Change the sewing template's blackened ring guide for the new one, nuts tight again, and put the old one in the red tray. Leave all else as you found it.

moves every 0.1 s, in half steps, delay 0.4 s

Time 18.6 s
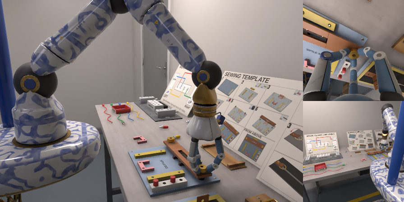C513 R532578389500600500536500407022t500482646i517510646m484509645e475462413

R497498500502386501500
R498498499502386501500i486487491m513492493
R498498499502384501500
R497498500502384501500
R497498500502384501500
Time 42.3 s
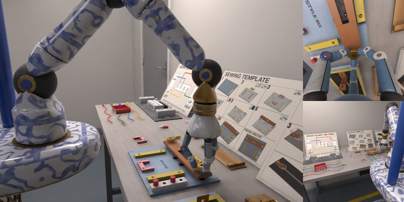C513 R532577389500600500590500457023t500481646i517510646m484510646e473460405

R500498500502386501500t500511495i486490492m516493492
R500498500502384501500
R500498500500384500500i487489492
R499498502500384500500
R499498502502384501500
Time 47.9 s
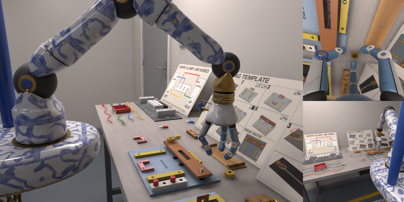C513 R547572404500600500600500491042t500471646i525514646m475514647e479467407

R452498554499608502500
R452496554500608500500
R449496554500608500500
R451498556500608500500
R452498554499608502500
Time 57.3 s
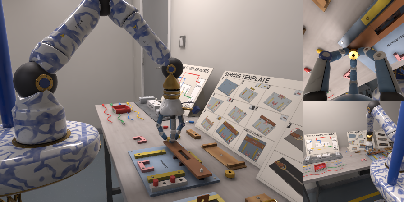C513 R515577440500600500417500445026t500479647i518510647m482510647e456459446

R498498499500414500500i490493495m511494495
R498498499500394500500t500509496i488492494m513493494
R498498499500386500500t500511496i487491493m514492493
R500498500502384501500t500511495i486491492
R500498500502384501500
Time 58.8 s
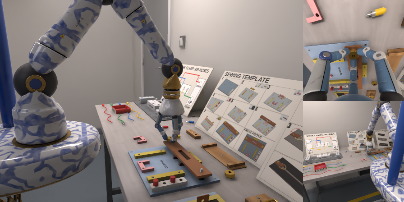C513 R515577440500600500596500471022t500481645i516509646m484510646e462454426

R500498500502386501500
R500498500500384500500
R500498500500384500500
R501498498499386502500
R501498498500386500500
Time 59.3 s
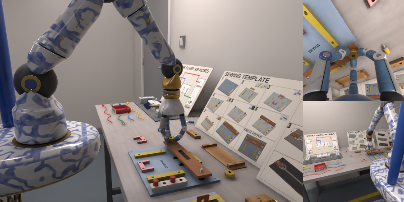C513 R515577440500600500562500579022t500481645i516509646m483510646e465454417

R500500500502384501500i486491493m514491492
R500498500502384501500
R500498500500386500500
R500500500500390500500
R502498501500404500500
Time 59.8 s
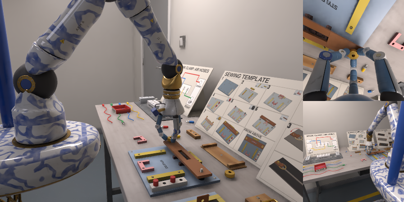C513 R515577440500600500459500591022t500481645i516509646m484510646e468456408

R502498501500426500500t500508497i490493495m511493495
R500500500500458500500t500503499i496498498m504497498
R500500500500488500500t500499500i500500499m499500500
R500500500500524500500t500499500i501500500m499501500
R500500500500558500500t500498500i501500500m499501500
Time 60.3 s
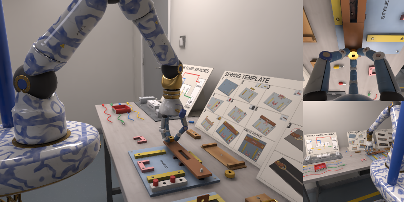C513 R515577440500600500401500511022t500481645i516509646m483509646e472459399

R500500500500588500500t500498500i502501500m498501500
R500498500500606500500t500498500
R500498500500614500500i501502500
R500500500498616499500t500499500i502502500m498501500
R500500500498614499500t500499500i503502500
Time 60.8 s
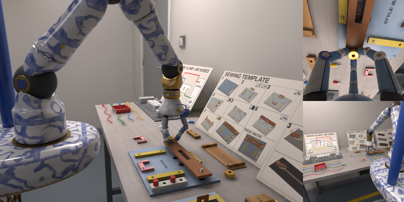C513 R515577440500600500401500513026t500479646i518510646m482511646e472459400

R500498500500614500500t500498500
R498498499500616500500
R500500500500616500500
R499500502498614499500
R500500500498614499500
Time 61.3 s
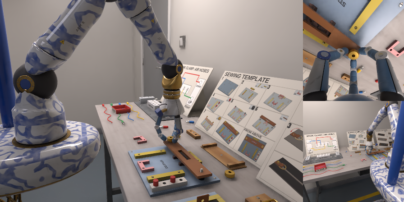C513 R515577440500600500463500593032t500476646i520512646m479512646e468456409

R500500500500614500500
R500500500500616500500
R500498500500616500500
R500498500498616499500
R500500497498616499500
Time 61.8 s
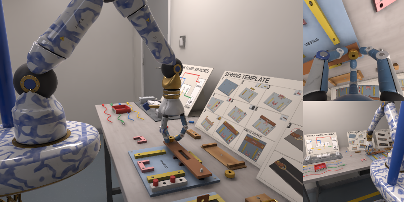C513 R515577440500600500565500576034t500475646i522513646m479512646e465454418

R500500500500614500500
R500500500500614500500
R500500500498616499500
R500500500498614499500
R500498500500614497500
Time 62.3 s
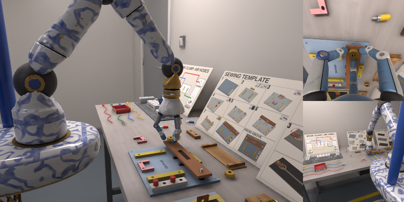C513 R515577440500600500597500476034t500475646i522513646m479512646e462454426

R500500500498614499500
R498500499498616499500
R500500500498616499500
R500500500500612500500t500501500i499499500m502499500
R500500500500596500500t500504500i497498500m504498500
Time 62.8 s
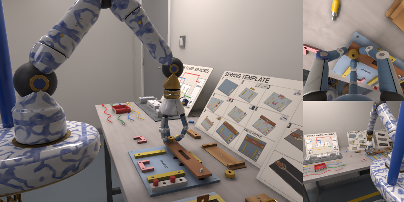C513 R515577440500600500534500406034t500475646i522513646m479512646e459455435

R500498500498574499500
R498500499498540499500i497498500m504498500
R500500500t500503500i497498500m503498500
R500500500500502500500t500499500i497498500m500500501
Rt500501499i498499499m503498498
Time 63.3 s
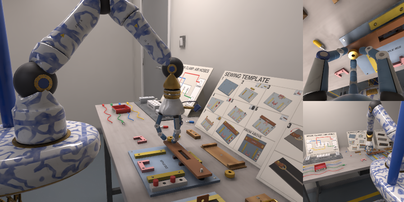C513 R515577440500600500429500430032t500476646i521512646m480511646e456458444

Rt500505498i494497497m508495496
Rt500507498i493496496m509494495
Rt500507498i491495496m510494496
R500498500500484500500t500507497i491495496m510494495
R500498500500456500500
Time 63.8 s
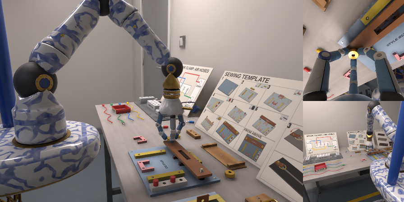C513 R515577440500600500417500444025t500479646i517510646m483510646e456459446

R500500500500426500500
R498498499502402501500t500507497i491494495m511493494
R498498499502390501500t500508496i489493494m512493493
R500500500500386500500t500510495i488492493m514492492
R500498500500384500500t500511495i487492493
R500498500502384501500
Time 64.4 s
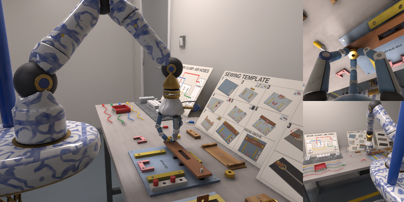C513 R515577440500600500438500421023t500480646i516510645m484510646e457458443

R500498500502386501500
R500498500500386500500
R500498500500386500500
R498498499500384503500
R498498499500386503500
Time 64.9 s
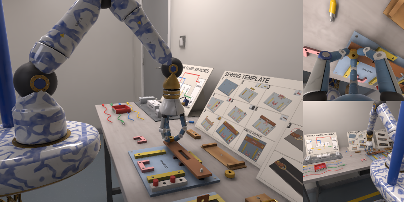C513 R515577440500600500540500408022t500480645i516509645m484510646e460455434

R500498500500386500500
R500498500500386500500
R500498500502384501500
R500498500500384503500
R500498500500386500500
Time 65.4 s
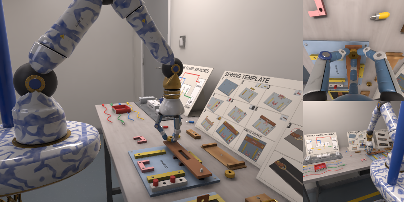C513 R515577440500600500600500493022t500481645i516510645m484510646e463454425

R500500500500386500500
R500498500500384500500
R500498500500386500500
R500498500500386500500
R500498500499386502500
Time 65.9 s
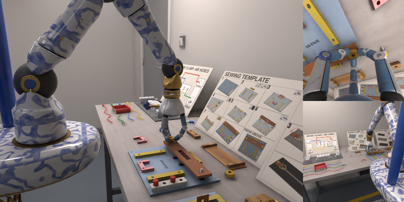C513 R515577440500600500553500585022t500480645i516509645m484510646e465454416

R500500500500384503500
R500500500502384501500
R500498500500384500500
R500498500500396500500
R500500500500414500500
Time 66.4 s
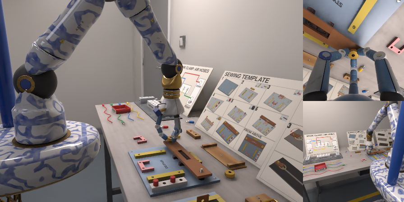C513 R515577440500600500449501586022t500480645i516509645m484510646e468456408

R500500500500442500500t500505498i494496497m507495497
R500498500500472500500t500499500i500499500m500499500
R500498500502508501500i501500500m499500500
R501500498500542500500t500498500i501500500m499501500
R501500498500572500500t500498500i501501500m499501500
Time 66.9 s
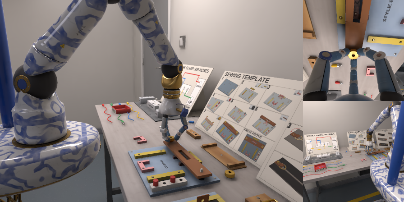C513 R515577440500600500400500504022t500480645i516510645m484510646e472459399

R500500500501598498500i501501500
R500500500500612500500t500500499m499500499
R500498500500614500500t500501499
R500500500498614499500t500501500
R500500500498616499500
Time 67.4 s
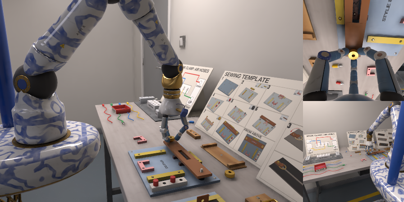C513 R515577440500600500402500521027t500478645i518510646m482512646e471458400

R500498500500616500500t500499501i501501500m498501501
R500498500500614500500t500498501i502501500
R500500500500614500500
R500500500500616500500t500498501i502501501m498500501
R500500500500614500500
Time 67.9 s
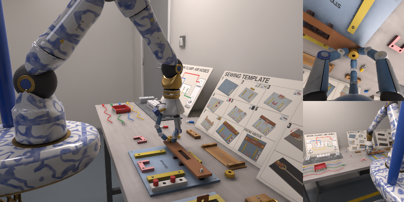C513 R515577440501600500462500593028t500478645i519511646m481512645e467455410

R500500500500616500500
R498500499500616500500t500499500
R498498499500616500500
R500498500498614499500
R500500500498614499500
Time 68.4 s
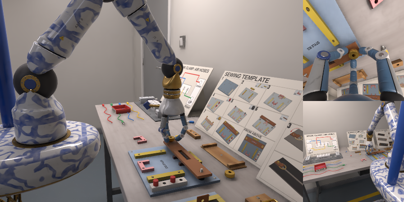C513 R515577440500600500573500568033t500476646i521512646m479512647e465454418

R500500500500614500500
R500500500500614500500
R500500500498616499500
R500500500498614499500
R500498500500614500500
